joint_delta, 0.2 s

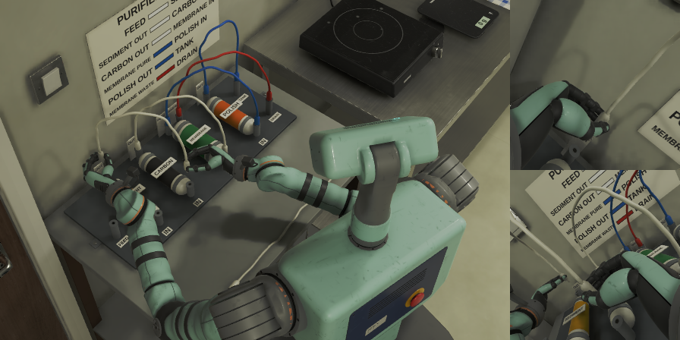R joints 25 9 -29 90 25 -20 91, 542 50 143, 26 96 -9, 96 -26 1, 10, tips 12 28 105, 18 51 105, 4 52 106. L joints 32 15 -10 76 -24 -30 144, 687 216 143, 84 -53 -14, -54 -84 0, 10, tips 13 -26 105, 17 -49 106, 4 -50 105. Torso joints 310. Base. Camera -362 537 1411, 49 -38 -78, -59 -81 2

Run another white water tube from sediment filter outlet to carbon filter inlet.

R490504487474492545484490t502511496i499493498m499496498 L497503487485503486504490t501490497i500507497m500502499 B500500500
